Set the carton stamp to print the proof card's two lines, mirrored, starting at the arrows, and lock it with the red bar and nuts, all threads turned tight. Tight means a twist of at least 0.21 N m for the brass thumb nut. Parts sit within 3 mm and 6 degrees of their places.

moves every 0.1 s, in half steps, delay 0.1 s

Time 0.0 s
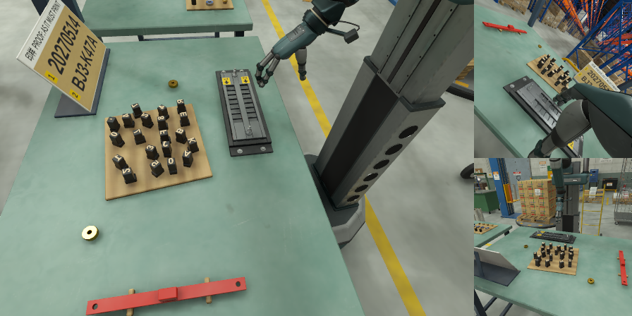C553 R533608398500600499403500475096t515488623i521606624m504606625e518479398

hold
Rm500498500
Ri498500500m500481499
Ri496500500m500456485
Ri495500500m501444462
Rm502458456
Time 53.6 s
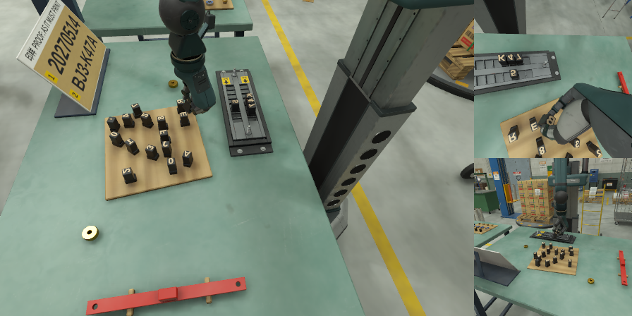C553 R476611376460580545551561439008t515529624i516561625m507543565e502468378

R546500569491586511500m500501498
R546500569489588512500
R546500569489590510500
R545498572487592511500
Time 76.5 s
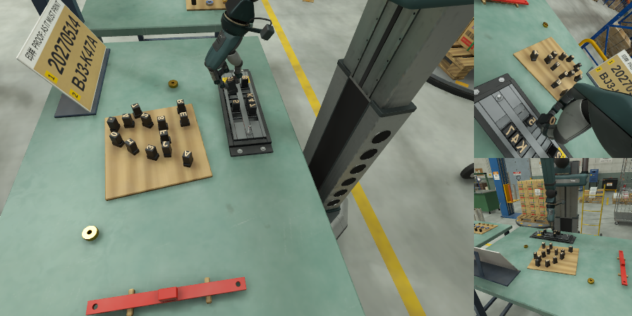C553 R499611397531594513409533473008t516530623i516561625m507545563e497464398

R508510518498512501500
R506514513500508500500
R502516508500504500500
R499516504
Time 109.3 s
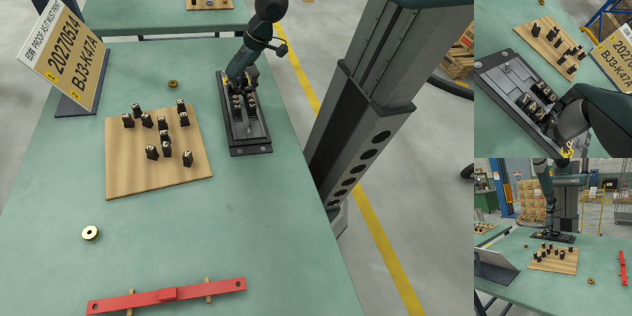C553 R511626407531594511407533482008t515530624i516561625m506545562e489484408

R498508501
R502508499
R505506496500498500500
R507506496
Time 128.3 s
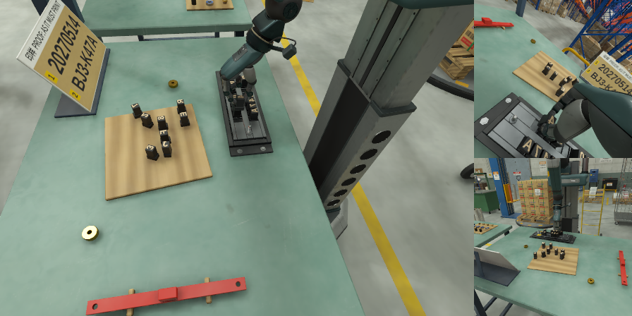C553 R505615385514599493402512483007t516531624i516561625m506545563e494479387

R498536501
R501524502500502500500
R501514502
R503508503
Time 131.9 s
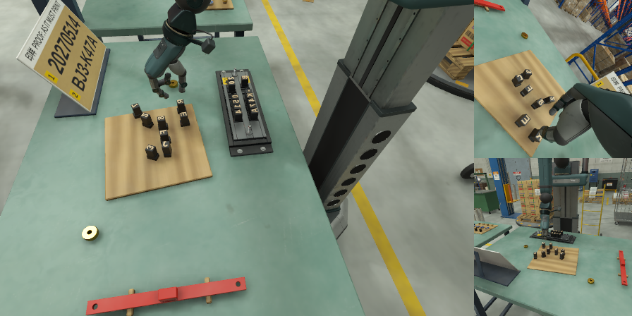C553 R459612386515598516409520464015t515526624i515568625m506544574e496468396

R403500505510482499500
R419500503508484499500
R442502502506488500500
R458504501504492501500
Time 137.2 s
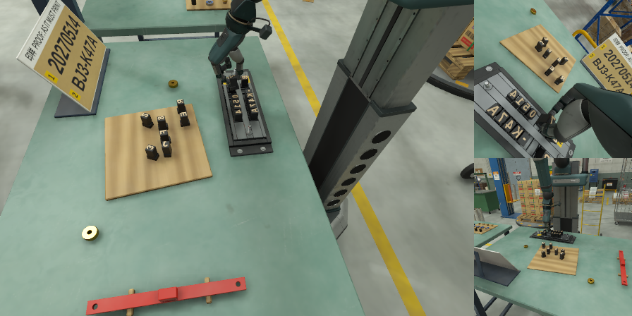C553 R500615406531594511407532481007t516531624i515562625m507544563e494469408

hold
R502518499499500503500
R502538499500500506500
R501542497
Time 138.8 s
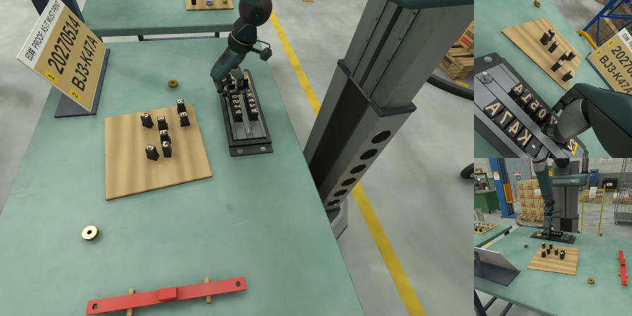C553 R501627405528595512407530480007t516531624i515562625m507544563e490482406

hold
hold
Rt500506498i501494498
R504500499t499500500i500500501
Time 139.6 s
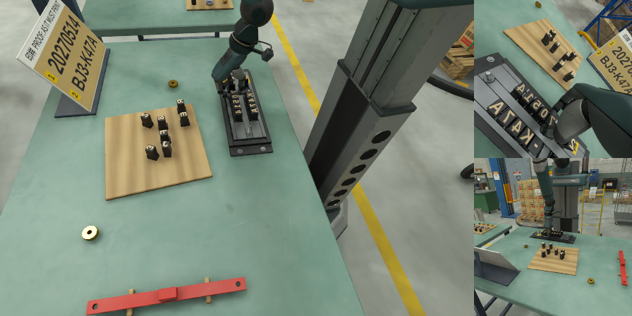C553 R501627404528595512407530480012t516528624i515565625m507544563e490483406

Ri500502500m500500502
Rm500500506
R500496500t499499500i500501500
R500476500i500501500m500500506
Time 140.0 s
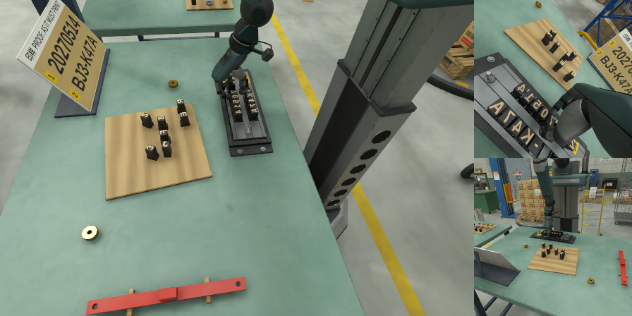C553 R501627404528595512407530480016t516525624i515568625m507544567e490483406

R497452497500498500500t499496500i500504500m500500502
R485434480504482499500m499500502
R470430459508460498500m499500502
R453454435514440498500m500500504
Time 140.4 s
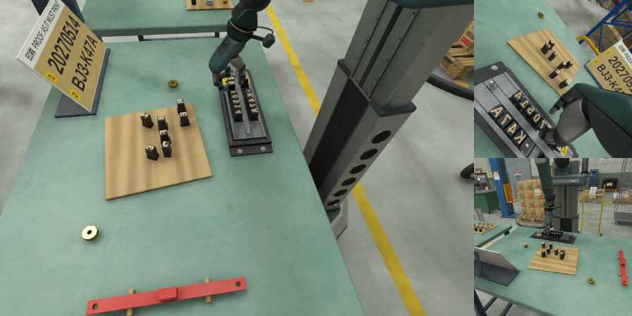C553 R499616402527595516409531472021t515522624i515572625m506544571e493473404

R441484416516428497500m500500502
R435498410516426497500m500500502
R435500410516426497500
R437500409516428499500
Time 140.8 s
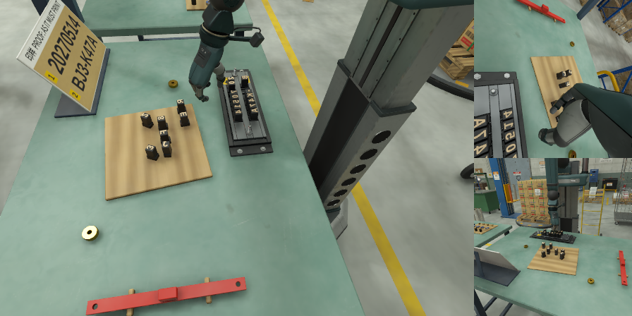C553 R485612386514591539436538434022t515521624i515572625m506543574e499464391

R439500411515430499500
R442502412515434499500
R440502414513438500500
R448502426511446501500
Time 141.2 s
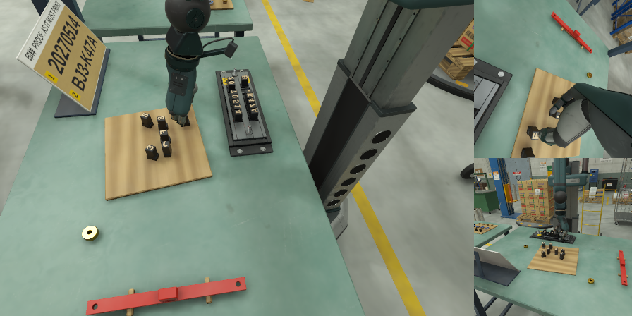C553 R471612367491586551477548415022t515521624i515572625m506543574e502467379

R458500442509456501500
R472502461504470501500
R481504473503480501500
R488508483503488501500
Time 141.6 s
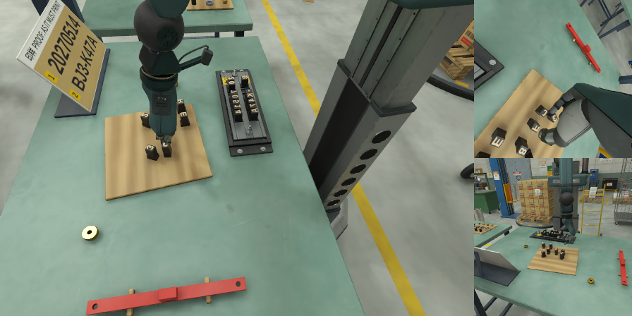C553 R462612356476583551502553415022t515521624i515572625m506543574e503472373

R492512488500492500500
R496516493500496500500
R499520498
R500520500
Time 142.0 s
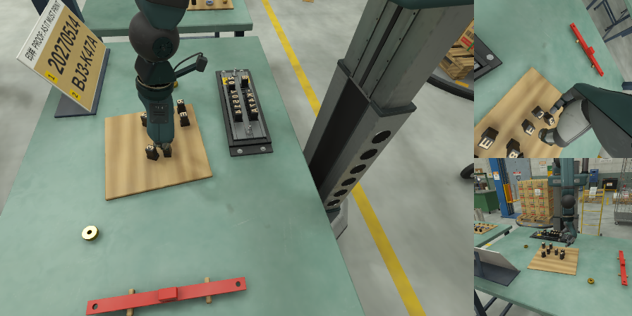C553 R460615354473582550506554416022t515521624i515572625m506543574e503476371

R500518500
R500512500
hold
hold
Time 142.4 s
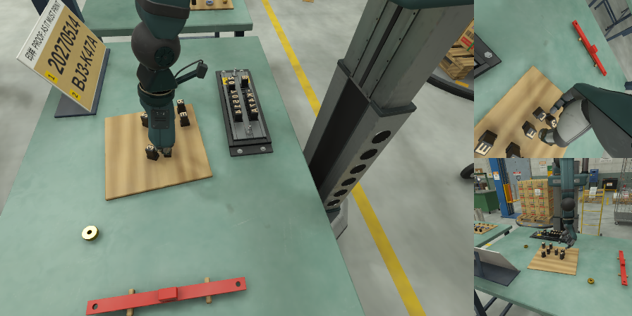C553 R460618354473582550506554416022t515521624i515572625m506543574e502479371

hold
R501524502
R501548502
R501548502
R500536500t500505500i500496500
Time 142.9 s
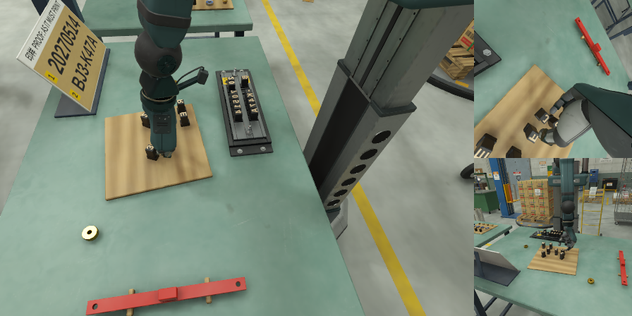C553 R460623354473582550506554416022t515521624i515572625m506543574e501484370

R503520501
R502508499
Rt500504500i500496500
Rt500503500i500496500
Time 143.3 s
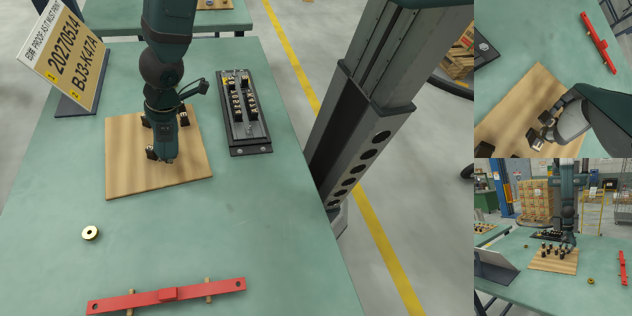C553 R460629354473582550506554416016t515526624i515569625m506543574e500489370

Rt500503500
Rt500501500i500496500
Ri499500500
Rt500505499i500495499m500500499
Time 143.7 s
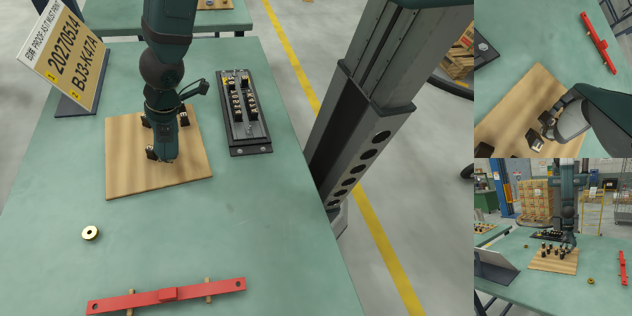C553 R460629354473582550506553416012t515528624i515567625m506543574e500489370

Rt501510497i501491497m500500497
Rt501513497i502488497
Rt501510497m500500497
Ri502489497m500500497
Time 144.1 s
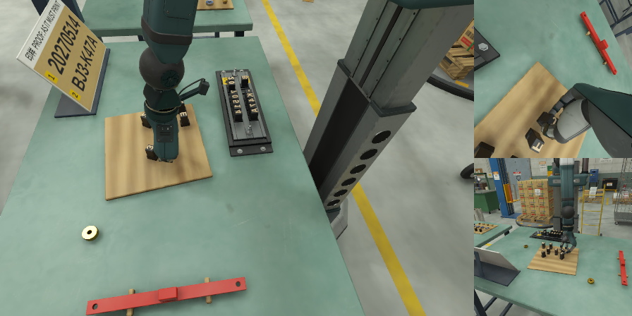C553 R460629354473582550506554416007t515531623i515564625m506543572e500489370

R500496500t501510498m500500497
R501478502m500500497
R501452502500502500500m500500497
R502428506499512498500
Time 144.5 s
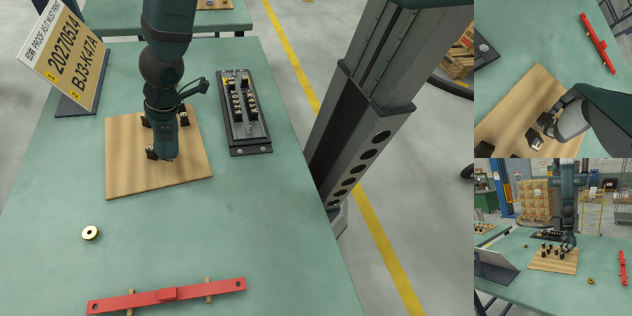C553 R461627354473582550506554416007t515532624i516564625m506544568e500487370

R508416512498528494500t501511497i501488497m500500497
R515438527494554489500
R521472539493580485500
R524492547494592483500m500501498
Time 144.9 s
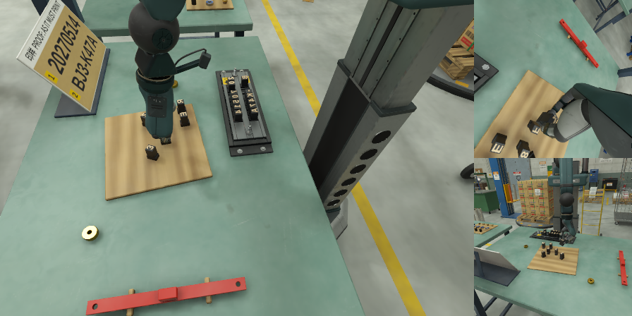C553 R463612357488584553489551415007t515532624i516564625m506544565e503473373

R524498547495594485500
R527500550496596487500
R529500549498596486500
R529502551498598486500
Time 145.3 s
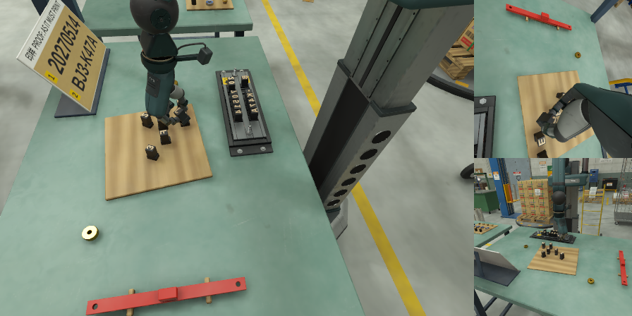C553 R470611367532585541441552438007t515532624i515563625m506545563e500470380

R530502553500598487500
R532500553501598489500
R534500552503598489500
R536500551503598491500
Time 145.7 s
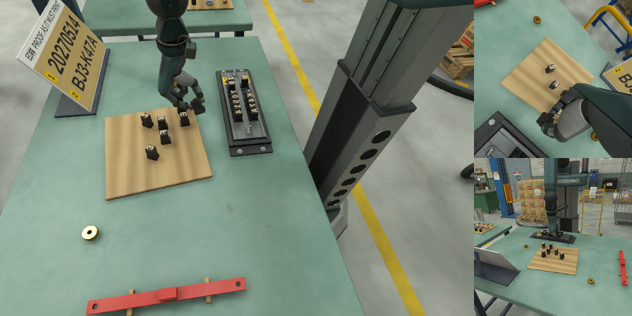C553 R478611377558581505419559492007t515532624i515563625m506545563e498468389

R538502553505598490500
R538500553507598489500
R540500550508598491500
R541500548510596491500
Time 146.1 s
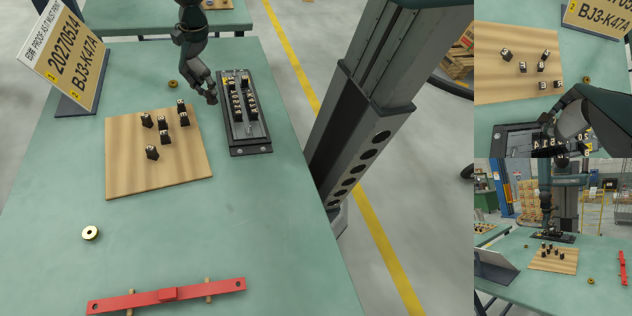C553 R486611387553577465440563549007t515532624i515563625m506545563e497466398

R544500544511596490500
R543500543511594490500
R543500543513594489500
R543498541516592491500
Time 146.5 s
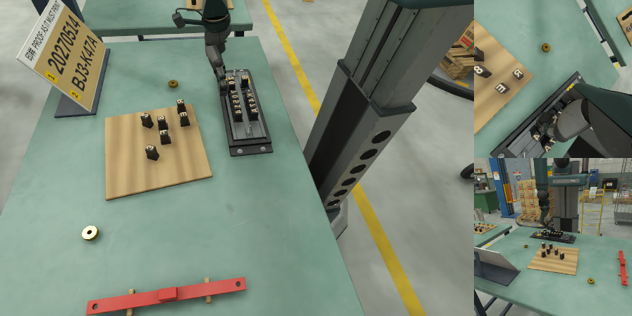C553 R494611396523578442493561579007t515532624i515563625m506545563e496464405

R542498539518590490500
R543498536518590490500
R541498535520590489500
R538498532522586489500
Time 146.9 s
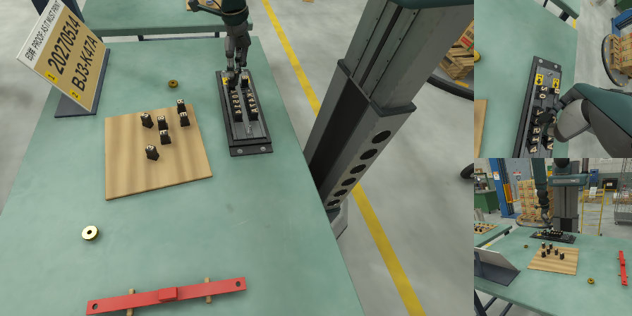C553 R502611406489585448551550570007t515532624i515563625m506545563e496463411

R535500531520578489500
R529502524518564490500
R523502518515550493500
R514502512511534494500
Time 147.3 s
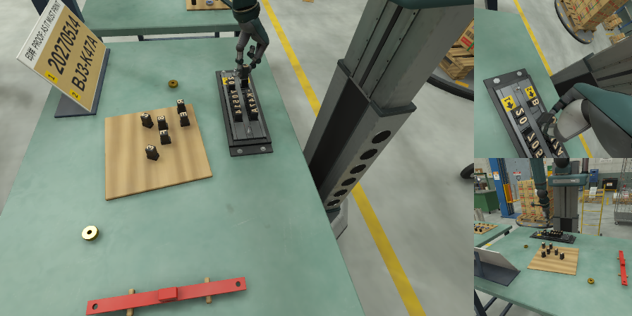C553 R509611414472592473586537535007t515532624i515563625m506545563e496463415

R509504508507522496500
R506510504504514499500
R503514503504508499500
R503516501
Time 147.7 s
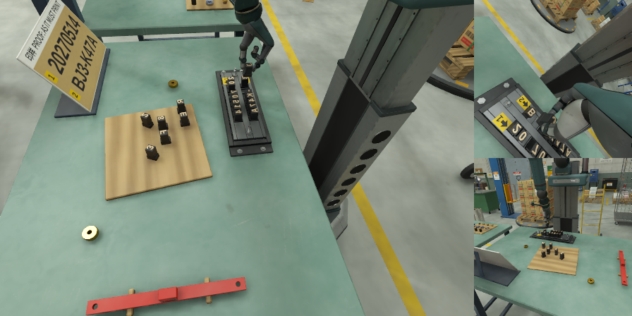C553 R512612416470594484592533519007t515532624i515563625m506545563e496465416

R500516500
R500510500500500500500
hold
hold
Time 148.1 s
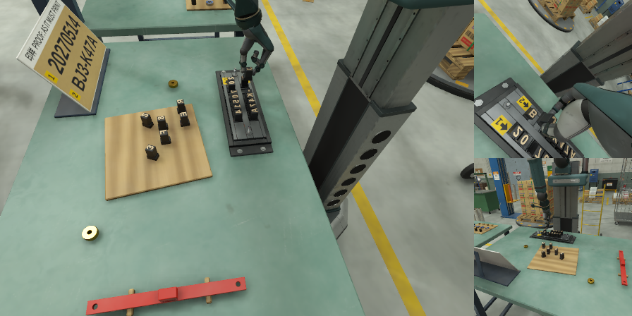C553 R512615417470594485593532518007t515532624i515563625m506545563e494468416

R497516499500496506500
R497534497499492511500
R497542499498496507500
R499538503
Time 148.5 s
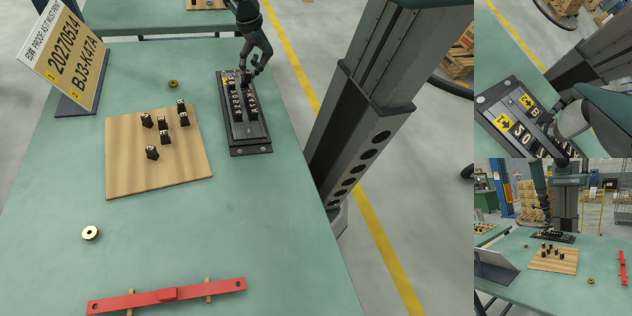C553 R511619416467593483591536520007t515532624i515563625m506545563e493472416

R499526504
R501516502
R503508497
R506504494500498500500
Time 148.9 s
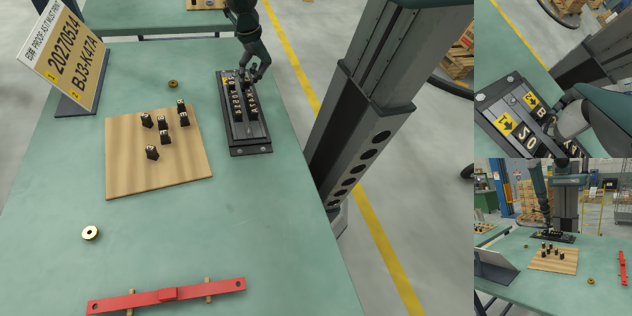C553 R511625417466593483591537520007t515532624i515563625m506545563e491478417

R505506496
R502508499500500500500
R497508503500502500500
R495506504
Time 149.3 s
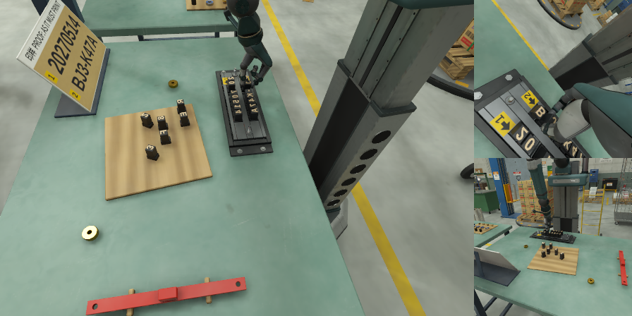C553 R512627416466593483591537521007t515532624i515563625m506545563e490480416

R493504504500502500500
R491504505
hold
hold
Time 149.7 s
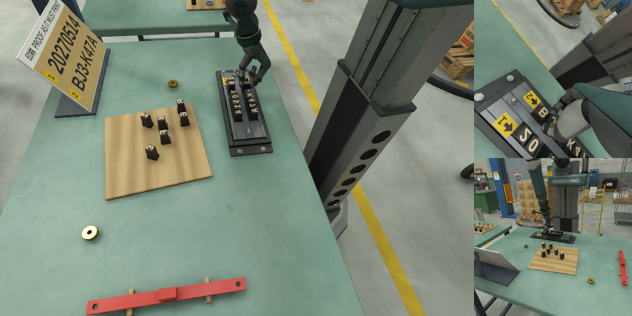C553 R511627417466593483591536520007t515532624i515564625m506545563e490481417

hold
Rt501505498i501494498
Rt499500500i500499500
R496500499t500498500i500502500
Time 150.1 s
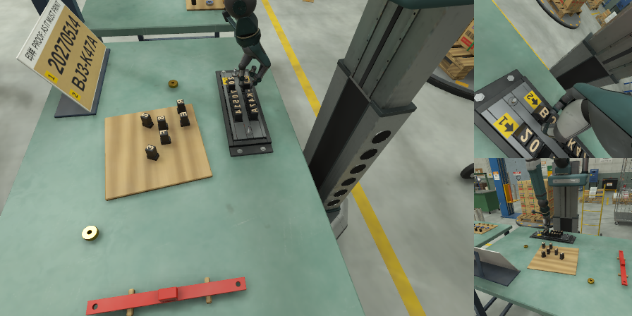C553 R511627417467593483591536520008t516532624i515564625m506545563e490481417

Rt500496500i500504500
Rt500494500i500505500m500500502
Rt500494500i500505500m500500506
Ri500503500
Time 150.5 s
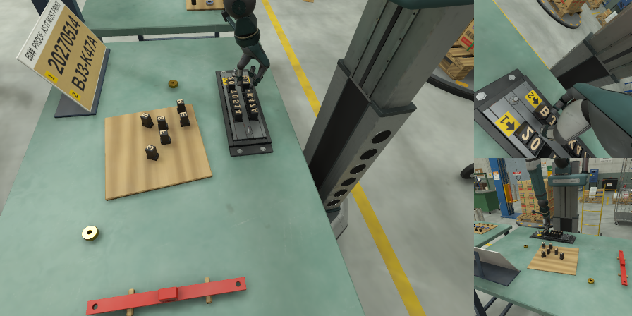C553 R510627417466593483591537520015t515527624i515569625m506545564e490481417

Ri501500500m500500506
R501496502i500499500m500500503
R500476500500502500500m500500502
R497454499500500500500t500496501i500503500m500500502
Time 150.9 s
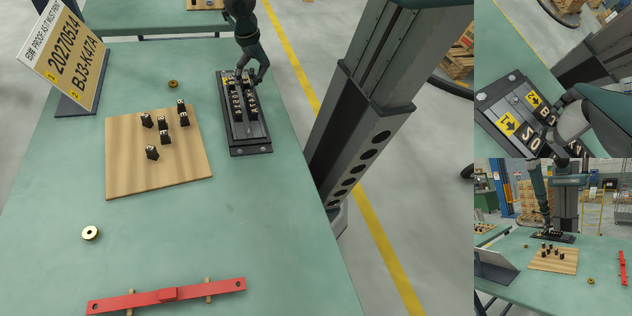C553 R510627417466593483591537519018t515524624i515571625m506544570e490480417

R485434492496486501500m500500502
R470428487493468504500i500503500m500500502
R448452477487448506500t500498500m500500502
R431480470485432507500m500499502
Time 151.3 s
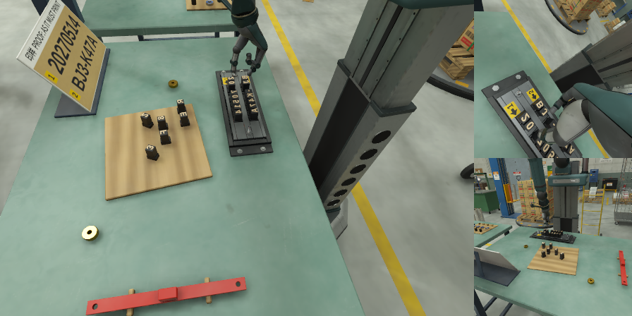C553 R506613414467591475586540532023t515521625i515574625m506544572e495467416

R424496466484426508500
R422502467484426509500
R422502467486426509500
R421500465486426509500
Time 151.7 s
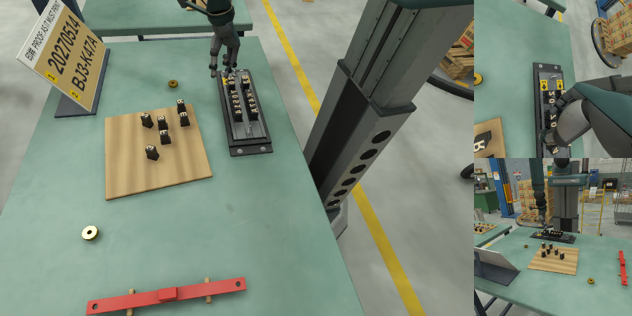C553 R490612406484585450555550567024t515520625i515574625m506543574e496464411

R420500463489424510500
R420502463489424510500
R420500461490424509500
R422500460490424509500
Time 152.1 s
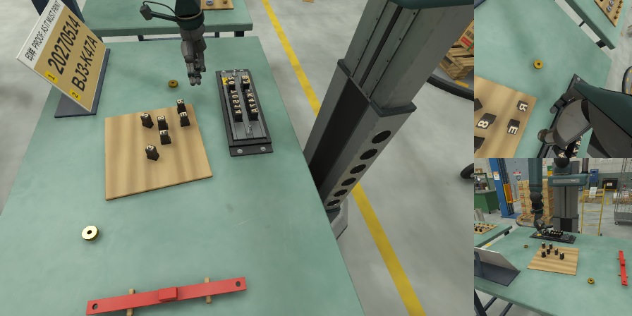C553 R473612397510580441508559580024t515520625i515574625m506543574e495467407

R422500460492424509500
R421500459492424509500
R421500457494424508500
R425500457494426508500
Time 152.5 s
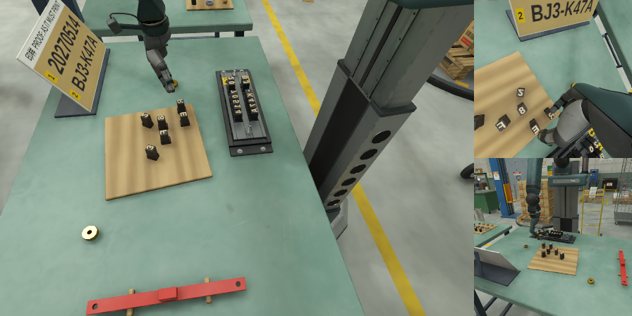C553 R457612388538578450460562567024t515520625i515574625m506543574e493473403

R435500462496434508500
R448500469498446507500
R463502476498462507500
R474504485499474504500
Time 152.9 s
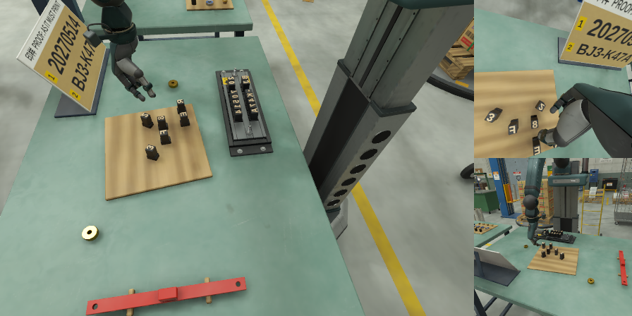C553 R444612381553579470432561540024t515520625i515574625m506543574e491482398

R484506490499482503500
R487508494499488503500
R492514496
R499520498
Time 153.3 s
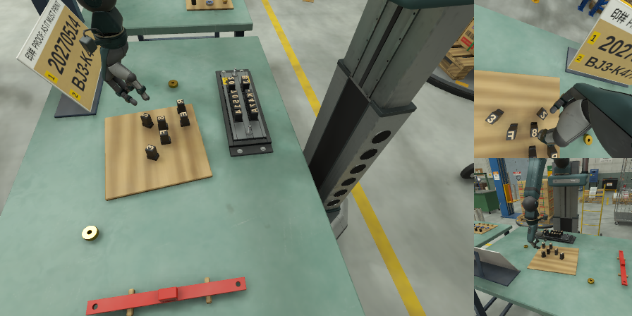C553 R441613380555580476426560531024t515520625i515574625m506543574e490486397

R500520500
R500518500500500500500
R500512500
hold
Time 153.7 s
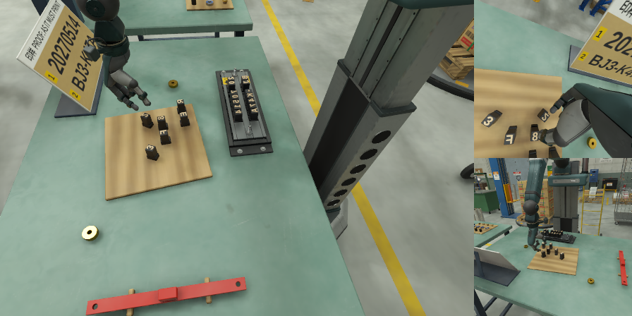C553 R441617379555580477426560531024t515520625i515574625m506543574e490489397

hold
hold
R500514500
R500530500
R502542499
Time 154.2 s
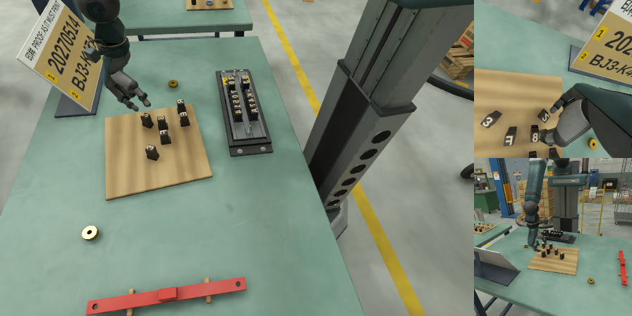C553 R441618379555580476426560531024t515520625i515574625m506543574e490491397

R500542500
R500534500
R500522500t500506500i500495500
R500512500
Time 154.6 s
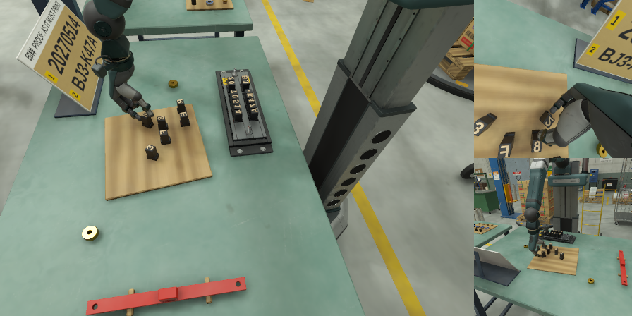C553 R441627379556580477427560531024t515520625i515574625m506543574e489499397

Rt500506500i500495500
Rt500505500i500494500
Rt500501500i500498500
Rt500506498i500494498m500500499
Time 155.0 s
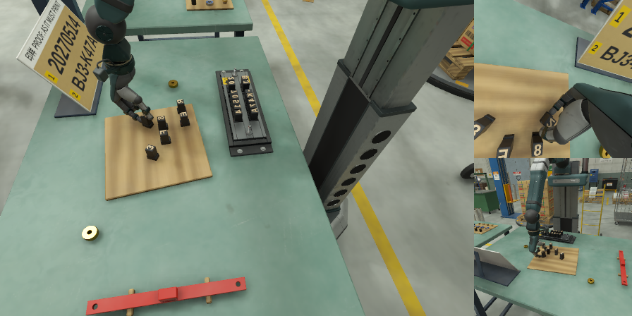C553 R441629379555580476426560531016t515525625i515569626m506543574e489500396

Rt500510497i501490497m500500497
Rt501513497i502488497
Rm500500497
Rt501509498i501491498m500500497
